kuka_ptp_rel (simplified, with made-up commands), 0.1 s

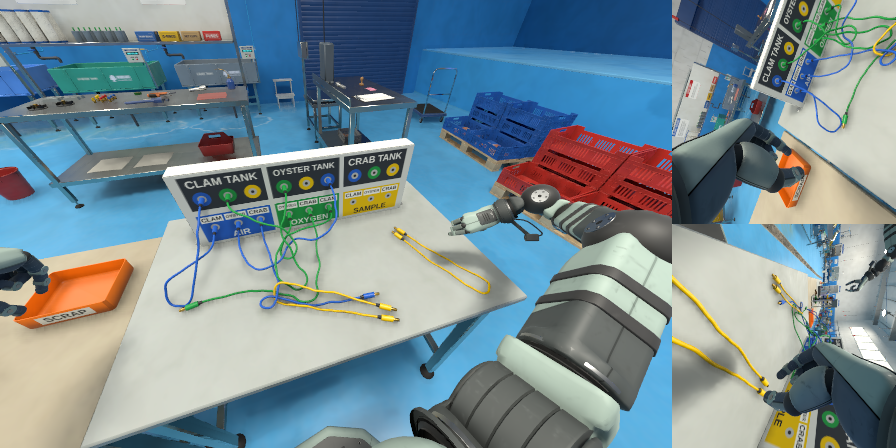R joints 156 65 -44 58 -71 -63 -99, 398 -572 911, 55 -3 -83, 10 99 3, 11, tips 12 23 105, 13 56 105, 5 36 63, -8 34 56. L joints 170 46 36 111 55 -21 -59, 475 276 1079, 9 19 -98, -91 42 0, 10, tips 12 -23 104, 13 -55 105, 5 -37 63, -8 -34 55. Torso joints 628. Base. Head -27 41. Camera 128 -39 1369, 67 -34 -66, -45 -89 0

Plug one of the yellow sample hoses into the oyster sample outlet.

R: PTP_REL {A1 0.28, A2 0.12, A3 -0.24, A4 -0.05, A5 -0.17, A6 -0.10, A7 0.06}
R: GRIP(10.7)
L: PTP_REL {A1 0.26, A2 0.05, A3 0.07, A4 0.25, A5 0.13, A6 -0.01, A7 0.14}
SET_base({forward -4.0, left -4.2, turn_left 1.06})
